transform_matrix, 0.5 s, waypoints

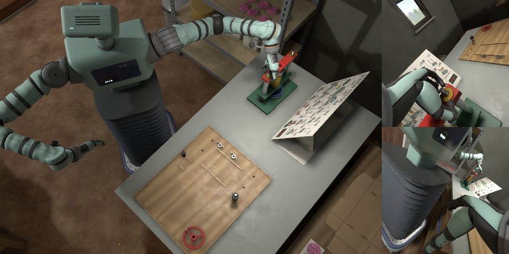R 311 -199 177, -27 0 -96, -25 97 7, 81, tips 13 -10 103, 18 89 104, 3 90 105. L 237 633 236, 4 -15 -99, -99 -12 -2, 22, tips 14 -15 91, 14 -63 92, 5 -37 56. Base. Camera 976 129 1447, -44 8 -89, 28 96 -6
right matrix: -0.931 -0.251 -0.267 0.311 -0.260 0.966 -0.001 -0.199 0.258 0.068 -0.964 0.177; gripper: 0.081; thumb: 0.013 -0.010 0.103; index: 0.018 0.089 0.104; middle: 0.003 0.090 0.105
left matrix: 0.118 -0.992 0.040 0.237 -0.981 -0.123 -0.147 0.633 0.151 -0.022 -0.988 0.236; gripper: 0.022; thumb: 0.014 -0.015 0.091; index: 0.014 -0.063 0.092; middle: 0.005 -0.037 0.056
base: 0.000 0.000 0.000

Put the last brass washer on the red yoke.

right matrix: -0.930 -0.251 -0.267 0.311 -0.260 0.966 -0.001 -0.199 0.258 0.069 -0.964 0.177
left matrix: 0.118 -0.992 0.040 0.238 -0.981 -0.123 -0.147 0.633 0.151 -0.022 -0.988 0.246; gripper: 0.025; thumb: 0.013 -0.013 0.090; index: 0.014 -0.065 0.092; middle: 0.005 -0.037 0.063
